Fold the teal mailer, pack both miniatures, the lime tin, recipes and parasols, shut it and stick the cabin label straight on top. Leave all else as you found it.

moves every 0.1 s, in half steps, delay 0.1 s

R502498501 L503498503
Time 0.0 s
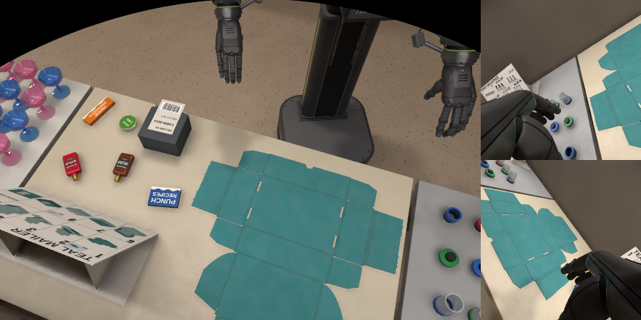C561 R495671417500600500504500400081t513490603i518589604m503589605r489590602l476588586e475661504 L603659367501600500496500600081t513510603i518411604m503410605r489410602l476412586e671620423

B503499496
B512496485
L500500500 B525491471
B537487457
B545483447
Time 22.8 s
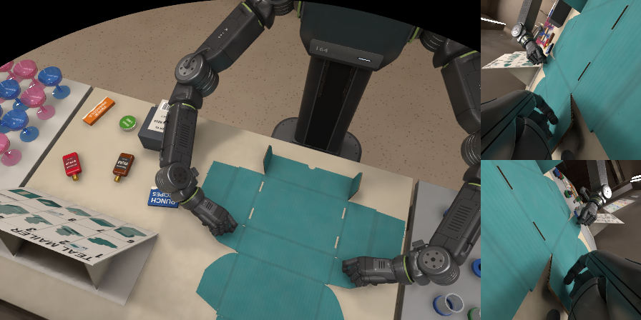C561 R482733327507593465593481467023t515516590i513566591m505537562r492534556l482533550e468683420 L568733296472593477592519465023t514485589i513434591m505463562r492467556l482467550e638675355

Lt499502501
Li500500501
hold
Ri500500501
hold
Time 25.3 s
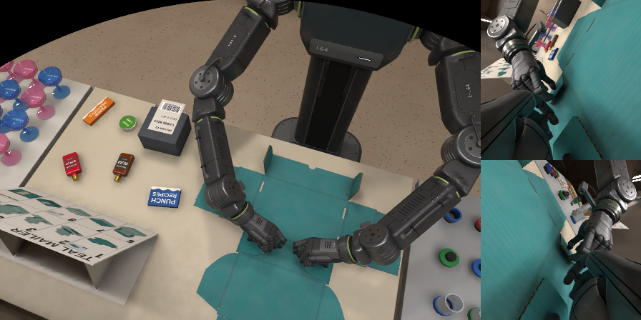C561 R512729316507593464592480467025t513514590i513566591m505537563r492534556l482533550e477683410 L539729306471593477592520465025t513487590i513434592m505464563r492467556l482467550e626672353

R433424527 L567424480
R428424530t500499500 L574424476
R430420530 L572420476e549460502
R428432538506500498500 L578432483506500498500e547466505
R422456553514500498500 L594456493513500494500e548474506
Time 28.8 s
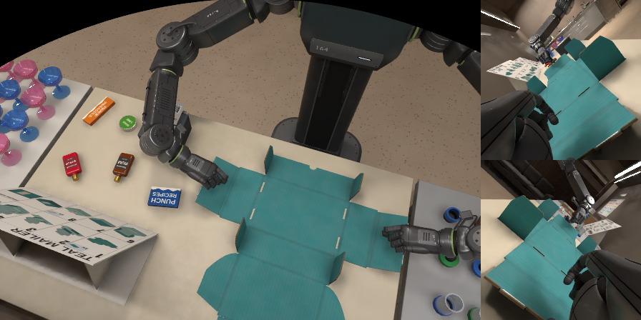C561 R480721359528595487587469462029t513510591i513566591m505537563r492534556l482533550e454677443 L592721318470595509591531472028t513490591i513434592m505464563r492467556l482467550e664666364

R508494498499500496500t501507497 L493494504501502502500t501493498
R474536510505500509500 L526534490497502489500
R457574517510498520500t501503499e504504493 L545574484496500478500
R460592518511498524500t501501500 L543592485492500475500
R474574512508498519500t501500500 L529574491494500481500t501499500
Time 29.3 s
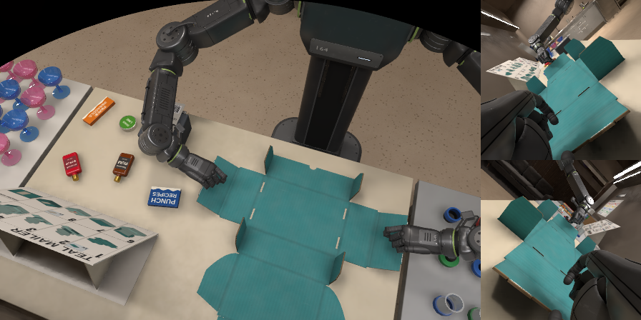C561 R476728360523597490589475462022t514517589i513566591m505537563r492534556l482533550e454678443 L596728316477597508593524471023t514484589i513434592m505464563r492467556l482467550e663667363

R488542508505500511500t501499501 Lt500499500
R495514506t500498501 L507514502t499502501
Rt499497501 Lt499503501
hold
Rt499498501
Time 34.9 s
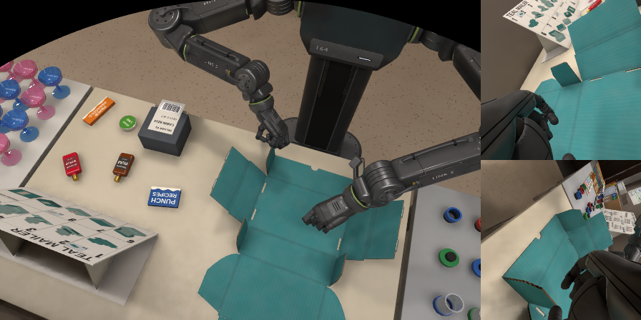C561 R517713379476591466588506452013t514521591i514557592m505536562r492534556l483533550e450671451 L542717328497600500592503538025t513487591i513434592m505464563r492466555l482467550e631645351

R506534500t501503500i501495500 L460588514499478498500
Rt501504500i501495500 L480586508
Ri501495500 L493572504
Rt500503500i500495500 L499554502
Rt500503500i500495500 L501530502
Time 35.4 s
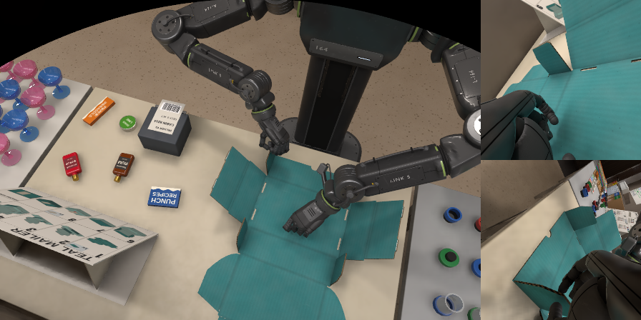C561 R518719379475591465588506452005t515525591i516549592m505537563r492534555l482533550e451673451 L535733330498600500587502549025t513487591i513434592m505464563r492466555l482467550e623657350

R501498502t500503500i501495500 L502514501e492506500
Rt500503500i501495500
Rt500504500
Rt500504500 Li500501500
Rt500502498i500497498m500500499
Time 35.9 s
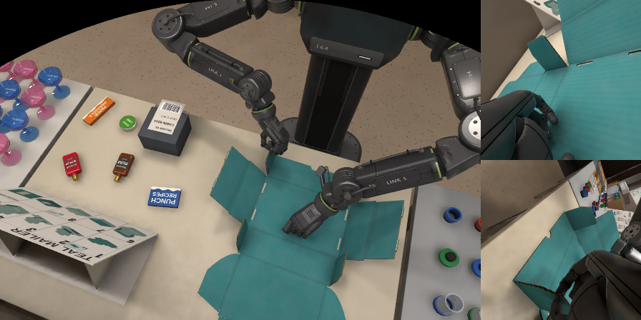C561 R518719379475590465588506452000t515529591i516543592m505537563r492534555l482533550e451673451 L535735330498600499587502549025t513486590i513434591m505464563r492466555l482467550e623657350

Rt501508495i502491494m500500497r500500498l501500499 Lt500501501
Rt502514491i503486490l501500498
Rt502516490i504485488m500500497r500500497
Rt502517490i504484488m500500497l501500498 Lt500502501
R508498498r500500498l500500498
R517498493502500499500m500500497r500500498l500500498 Li500501501
R526496482513502496500r500500498l500500498
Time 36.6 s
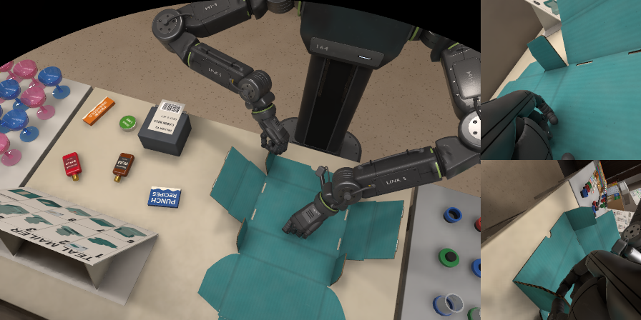C561 R519719379476591465588505453000t515530590i516542592m506537558r492533552l482533547e451674450 L535735330498600499587502549025t513486590i513434591m505464563r492466555l482467550e622656350

R529494470528506489500
R521492465538508487500m500500498r500500498l500501498
R509492466543508483500
R498492467545508482500
R495494468545506482500m500500498r500501498l500501499
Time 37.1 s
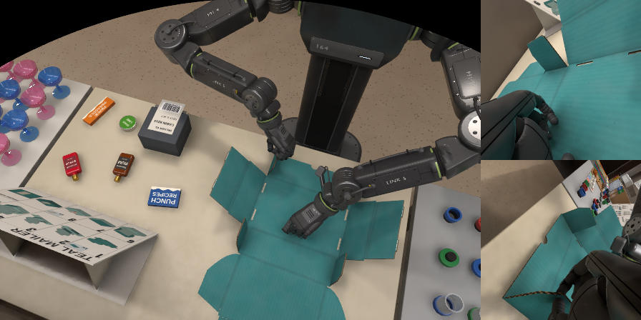C561 R523718374482597486587509451000t514530590i516542592m506537555r492533549l482534544e454673438 L535735330498600499587502549025t513486590i513435591m505464563r492466555l482467550e622657350

R492496467545506482500 Lt501502501
R490498466542506481500
R485500465537508485500
R476500463530508489500m500501499r499501499l500500499 Lt501503501
R467504460522508496500
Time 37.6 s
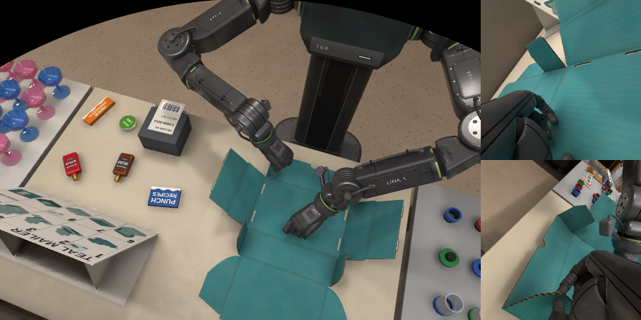C561 R522716369494599516586513451000t514530590i516542592m506537553r492534548l482535543e458673429 L535735330498600499587502549024t513485590i513434591m505464563r492466555l482467550e622657350

R460510456513510502500 Lt502504501
R456518453502510512500
R456524453493512519500 Lt502505501
R465530454485512521500
R477536457480512518500t505517490i503486490r500501500
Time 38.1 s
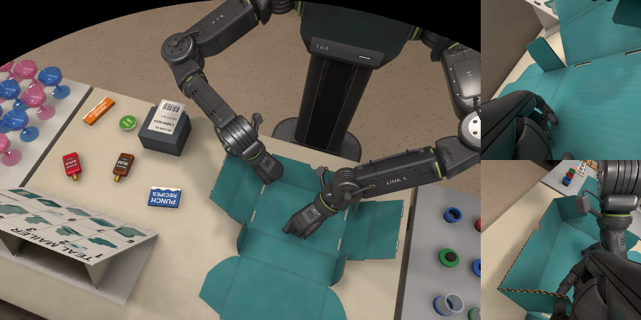C561 R514718360491597521582519446000t512529590i516541590m506538552r491535547l482535543e460672425 L535734330498600499587502549024t513486590i513435592m505464563r492466555l482467550e622656350

R487540462480510516500e504504493 Lt502505501
R493542469481508514500
R496540478487506512500
R496538487490504509500t507518490i502488492 Lt503506501
R498528494
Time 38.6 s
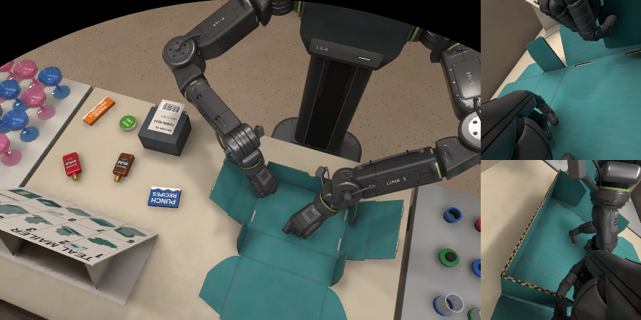C561 R511724352483598511577520439000t511529590i517541589m506538552r491536547l482535543e461673423 L535734330498600499587502549024t513486591i513435592m505464563r492466555l482467550e623657350

hold
Li500499500
L503512503
hold
Rt509519489i502488493
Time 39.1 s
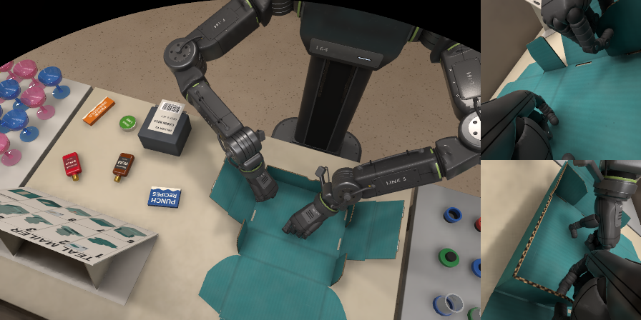C561 R511726351481598509576520438000t511529590i517541589m506538552r491536547l482535543e462674423 L535734330499600499587502549025t513486591i513435592m505464563r492466555l482467550e623656350

R500496513504498499500
R501472525512494492500 Li500499499
R503454539519488486500 Lt503506500
R511450549522486483500 Li500500499
R514456552521486481500t504510495i501494497e487480512 Li500501500
R515468550518490482500t498500499i500499499e488484514 Lt505506500
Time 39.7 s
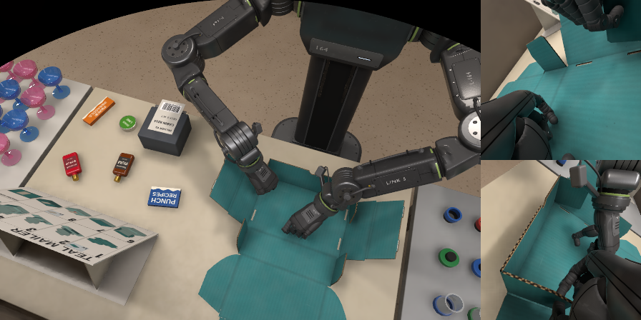C561 R512719358488598517581520445000t514529591i517541591m506538552r491536547l482535543e460671425 L535734330499600499587502549025t513487591i513434591m505464563r492466555l482467550e622656350

R514476540512492486500t497499499i500500499 Li500500501
R509478524t497498499i500501499
R509460510t499498499i500501499e495476497 L504492501500504500500t502510501i499496501
R512428498501500498500t500497500i500503500e496448487 L508458493500514500500i499497500
R521420485498506499500t501492501i499512500m500499504r500500502l500499503e499440482 L513432475499524498500t501509500
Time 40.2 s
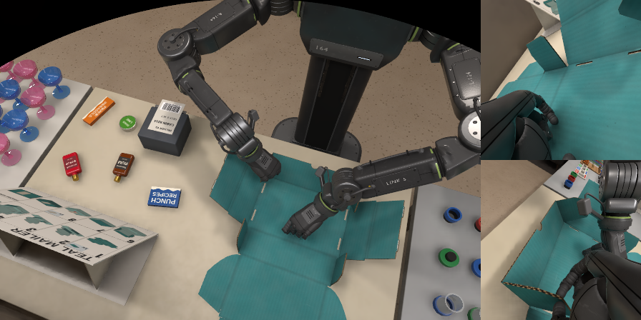C561 R514713364494597523585517450001t512527590i516543590m506538552r491536547l482535543e458667427 L535734330499600500588501548031t515492591i513433592m505464563r492466555l482467550e623655350

R530440476492520500500t501489501i498517501m500499505r500499503 L522418454499534498500t498499500
R542476466485532500500t500487501i497519501r500498506l501498505 L527420438499542496500t498495500
R551504455482540501500t500491501i498513501m500500505l501500503 L529426429499546496500t498494499
R559520447479542500500t501496499m500500505r500500503l500500503 L530430426501550496500
R564526443479542500500t501500499r500500502l500500502 L531434428501550496500
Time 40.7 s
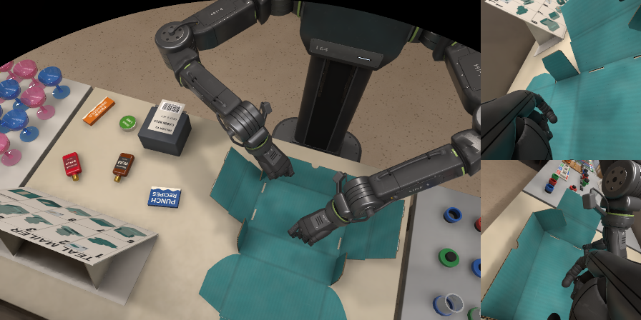C561 R521705357497599517575513435025t512512592i513564592m506537559r491534553l482533547e460662422 L540719319502600499597498524031t513491591i513431592m505464563r492466555l482467550e626649350

R563526446479542500500r500500502l500499502 L540444432501550498500t500495500i501505500
R560526451479542500500l501500501 L551456434501550496500t499497500i500502500
R558534455479542500500l501500501 L569476437501548496500t500493499i501507498m500500498r500500499l500500498
R556550458481542499500r500500501e542534460 L585498441501546496500t500497500i500503500m500499500r500500501l500500499
R550572466485538498500 L578522454499538496500t501497500i501505500
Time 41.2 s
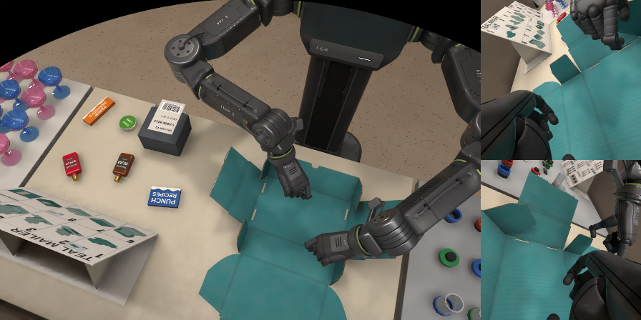C561 R533711346500600504552504415025t513513591i513565592m506537562r491534555l482533550e467666414 L550710304505600500599495489023t513486590i514436591m505464562r492466555l482467550e623655350

R542590475489534499500 L555544473t501498500i501504501m500500501r500500501l500500501
R529600485494526500500 L524552491i501505500
R517600493 L504552501t500498500i500505500
R506586500 L497538503499502498500t500497500i500505500
R501566504 L497522505t500496500i500505500
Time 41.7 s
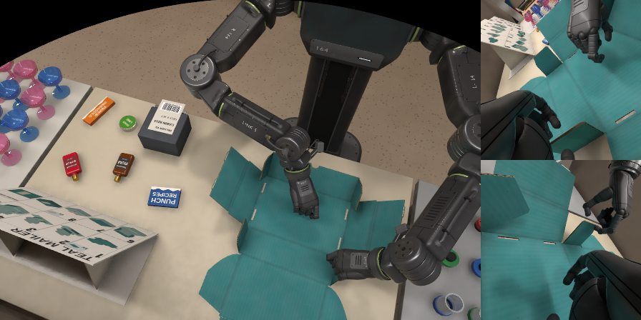C561 R540729340501600499534499406025t513513591i513565592m506537562r491534556l482533550e474678411 L558718299506600499597494476016t514482591i514443591m505464562r492466556l482467550e620661351

R499540504 Lt501496500i501505500
R501522504 Lt501496500i501505500
Lt501496500i501505500
Li500505500
L500502500t500496500i500505500
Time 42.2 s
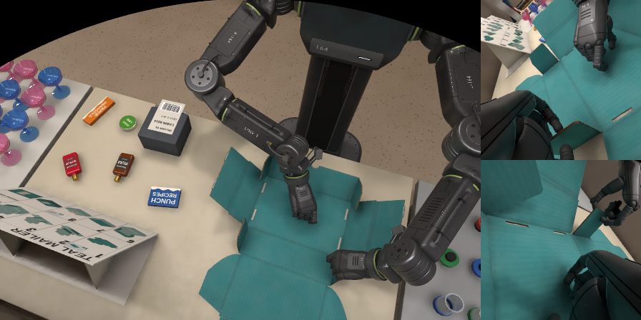C561 R540735341501600498534498406025t512514590i513565591m506537562r491534556l482533550e474680411 L558720300506600499597494475006t515476591i515451592m505464561r492466556l482467550e619662351

Rt501499501 Lt500496500i500505500
Lt500496500i501505500
Lt500497500i501504500
Rt502499501 Lt500496500
Ri500500501 Lt500496500
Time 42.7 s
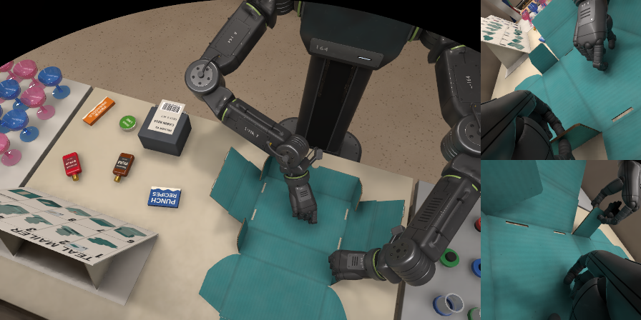C561 R540735341501600498534498406025t513514590i513565591m506537562r491534556l482533550e475680411 L558720300506600499597494475000t515472591i516457592m505464562r492466556l482467550e619662351

Lt500495497i500505497m500500499r500500499l500500499
L498500501t501490493i502511492m500500498r500500497l500500498
L495500504498500501500t502485489i503516487m500500497l501500498
L488496510489502499500i504515488m500500497l501500498e516484499
Re500500500 L487494519477504501500t503484491i504516488m500500497r500500498l501499498
Rt502498501 L491490526466506500500t502484491m500500497r500500498
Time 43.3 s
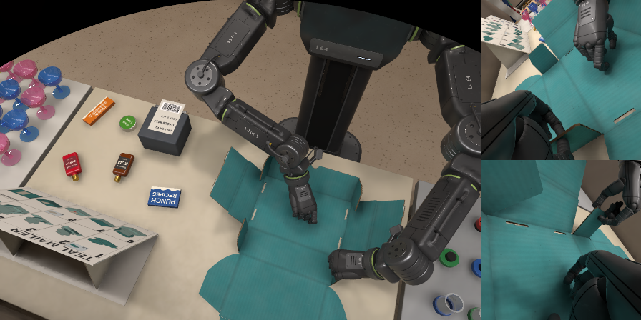C561 R540735341501600498534498406025t513514590i513565591m506537562r491534556l482533550e474680411 L556720301506600494597492475000t515469590i516457591m505464559r492466553l483467547e621661351

L500488529459508502500r500500498l500500498
Ri499501501 L507490529455508503500m500500497r500500498l500500498
L511492530453508504500
L512494532453506504500i504516486m500500497r500500498l500500498
L510494534457506504500
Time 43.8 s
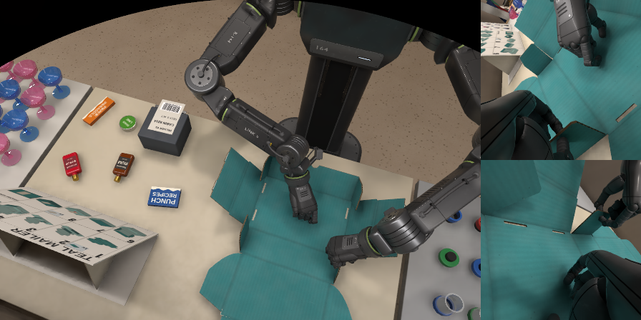C561 R541735341501600498534498406025t514513590i513565591m506537562r491534556l482533550e474679411 L556719304504594466596486474000t514469590i516457592m505464555r492466550l482466545e636654351

Rt501499501 L510496539469504501500
L511500543485502498500t503486491m500499499r500499498l500499499e523472506
L512504547498500494500
Rt499500501 L515510550508500493500
Rt498500501 L517518551513500494500
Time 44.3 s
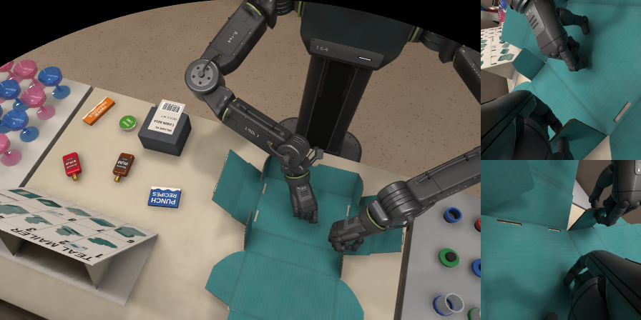C561 R541734341501600499534498406026t516513590i513565591m506537562r491534556l482533550e474679411 L559718311504587451595482475000t514469590i516457592m506463553r492466548l482466543e642649353

L517524551515500493500
Rt497500501 L518532547515500493500i504516487r499499499l500499499
Ri500502501 L517536543515500493500
Rt496500501 L515542537515500493500
L511546530513500494500
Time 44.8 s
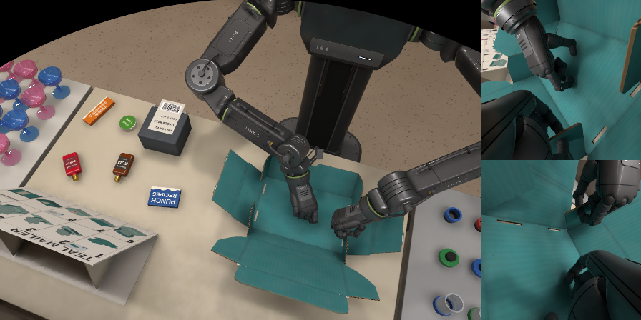C561 R541734341501600498534498406026t515513590i513566591m506537562r491534556l482533550e475679411 L562721320507591459595481474000t513470590i516458591m506462550r491465547l482465542e645650354

L508548520511500497500
Rt496499501i500501501 L508546512510500497500t504483490i503514489r500499500
Rt496499502 L506540505
Rt496499502i500500501
Rt496498502 L501520496
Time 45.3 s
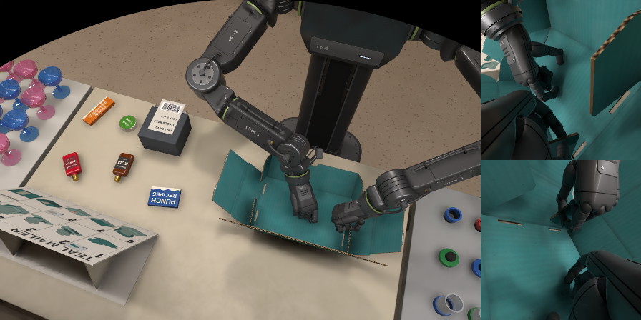C561 R541735341501600498534498406025t513514590i513567591m506537562r491534556l482533550e475680411 L563727325508593463594481473000t513473590i517461590m506463552r491463546l481464542e645652354

hold
Ri500499501
hold
R495494504502496499500t497493502i499503501
R493460506504488499500t497492502i499504501
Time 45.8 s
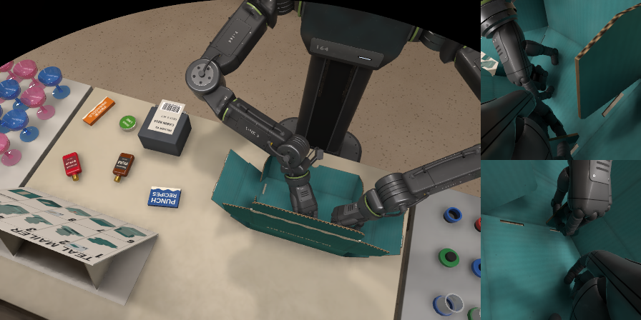C561 R541734341501600498534498406026t511514591i513567592m506537562r491534556l482533550e474679411 L563728324508593464594481473000t513473590i517461590m506463553r491463546l481464542e645653353

R489428512508478500500t497492502
R486410523510468499500t501498500i500501500
R481408535515462500500t503502499i500499499
R479412540516458499500
R474414539516456499500t502502499
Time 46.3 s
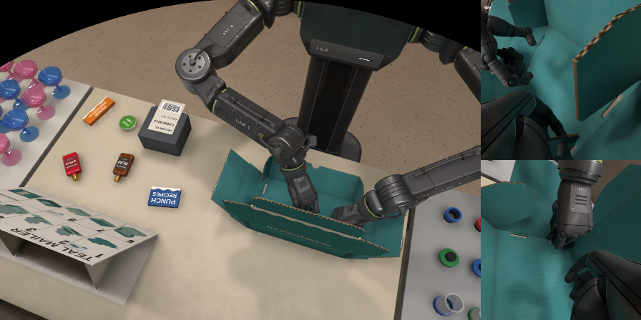C561 R538719345500600506552505415032t511509592i513569592m506537562r491534556l482533550e469669412 L563729324508593464594481473000t513472590i517461590m506463553r491463547l481464542e645653353

R474416539516456499500t501501499
R465426544516456499500t502504499i501495500
R452438550516456497500e473468527
R433460556516458497500i500499500e466478540
R412482562516462497500t500505499i500496499r500500499l500500499
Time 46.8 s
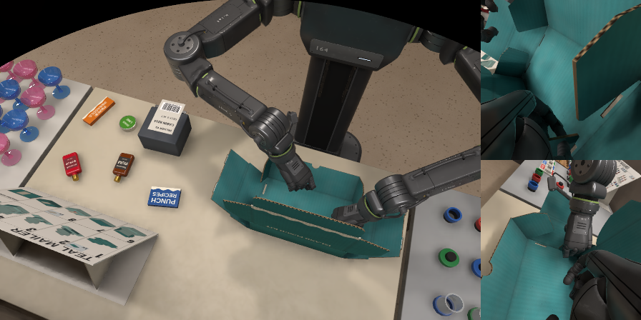C561 R529705354498599516575512435026t514513590i514565591m506537562r491534556l482533550e463661417 L563729324508593464594481472000t513472590i517461590m506463553r491463547l481464542e645653354

R402502563515466500500t500501500i500498500r500499500l500499500
R403516560513468500500t500503500i501495500r500499500l500500501
R425530548510474499500t500502501i500495501r500500501l500500501
R455544530t500503500
R484550515t500503500i500495500
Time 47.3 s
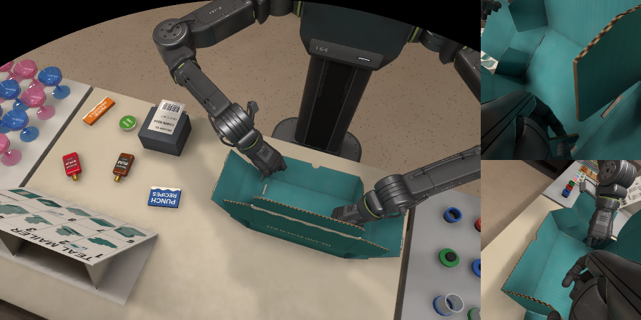C561 R512709365495597522587515453019t513517591i514559592m506537562r491534556l482533551e456663428 L563729324508593464594481473000t514472590i517461590m506463553r491463547l481464542e645653354

R500548506502498501500t501503500i501495500
R505536503t501503500i501495500
R502522501t501503500i501495500
Rt500504500i500495500
Rt500504500i500495500
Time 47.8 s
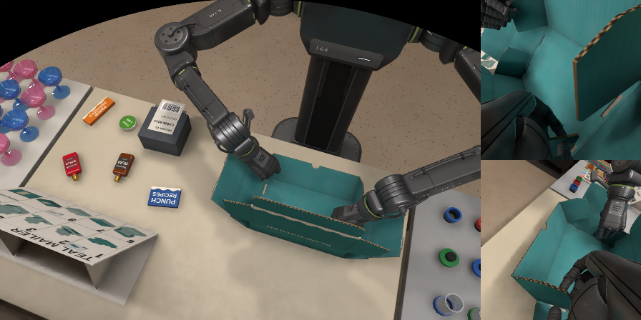C561 R512716365494597523587516454011t514521591i515552592m506537562r492534556l482533551e456666428 L563729324508593464594481473000t514472590i517461590m506463553r491463547l481464542e645653354

Rt500504500i500495500
Rt500504500i500495500
Rt500504500i501495500m499500501 Lt502482490i503513489
Rt500504500i501495500
Rt500503500i501496499
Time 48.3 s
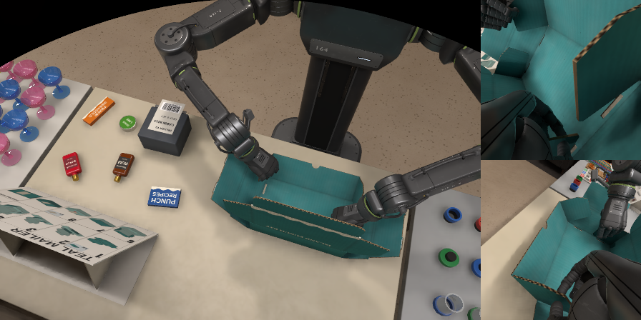C561 R512716365494597523587516454000t514528591i516544592m505537562r492534556l482533551e457666428 L563729324508593464594481473000t513472590i517461590m506463553r491463547l481464542e645653354

Rt500504500
Rt500500499i500499499
Rt501506497i501493496m500500499r500500498l500500499
R504500501t502512493i503488492m500500497l501500498
R513502496500502500500t502516490i503485488r500500497 L502508501
R522506489499504502500m500500497l501500498 L502512501
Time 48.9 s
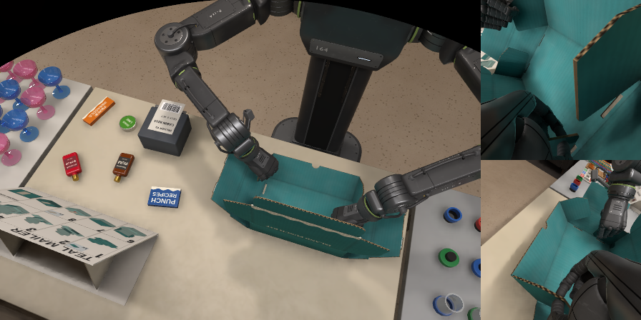C561 R513716365495597523587516453000t514529590i516543591m505537560r492534554l483533549e457666428 L563729324508593464594481473000t513472590i517461590m506463553r491463547l481464542e645653354

R513512473495506510500t503517490i504485488m500500497r500500498l501500498e515494473 L502512501
R498518459489508518500i503485489r500500498
R489526451485510519500t503516492i503485490m500500497r500500498l500500498
R487534452480510518500r500500498l500500498
R492538459482510516500
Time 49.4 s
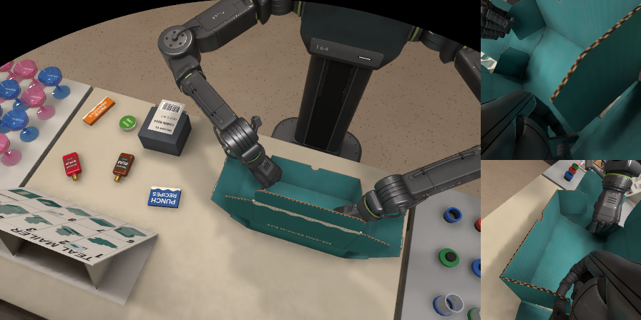C561 R513719357487598517583520448000t512530589i516542590m505537556r492533551l482533546e460665423 L563730324508593464594481473000t513472590i517461590m506463553r491463546l481464542e645653353

R494540466483508513500t505516491m500500498r500500498l500500498 L500506500
R495540476486508510500
R498538486490506507500
R498526494493504506500i503487491m500501498r500501498l500501499
hold
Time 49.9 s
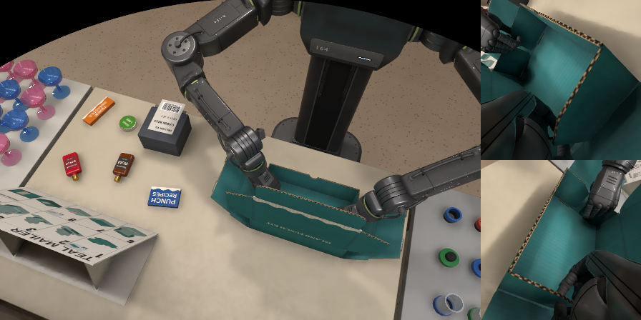C561 R512725352482598509579520442000t511529590i517541590m505537554r492534549l482533544e461667421 L563730324508593464594481473000t513472590i517461590m506463553r491463546l481464542e644653353

hold
hold
Lt501482491
Rt507518490i502488493r500501499l500501499
L502504501494500502500
L505506503483502507500
